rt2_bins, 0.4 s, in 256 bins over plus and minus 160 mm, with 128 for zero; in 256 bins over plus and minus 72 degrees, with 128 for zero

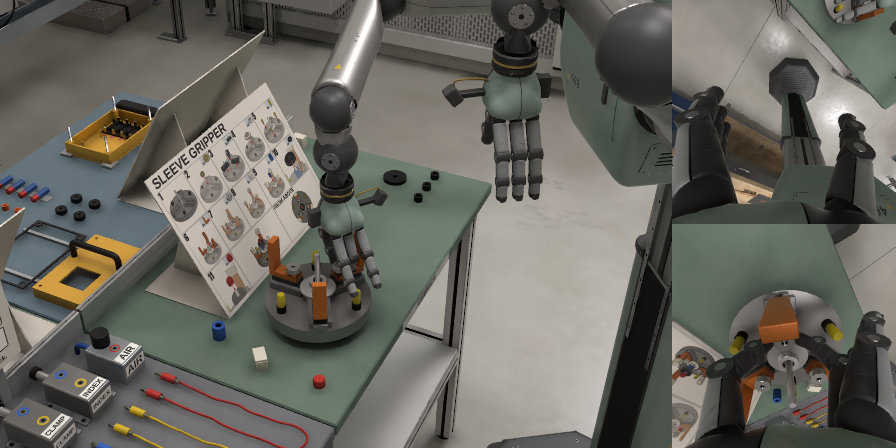R 514 -97 101, -2 3 -100, -38 93 4, 23, tips 0 -21 144, 23 90 140, 0 20 146, -23 86 142. L 311 130 439, 0 0 -100, 0 -100 0, 126, tips 0 76 145, 23 -74 147, 0 -74 147, -23 -74 147. Base. Camera 697 1176 1119, -11 -80 -59, -99 14 -1

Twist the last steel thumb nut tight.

0 128 128 128 129 127 198 204 128 127 128 128 137 121 128 129 129 128 138 120 128 128 128 128 128 128 0 128 128 128 128 128 128 128 128 128 128 128 128 128 128 128
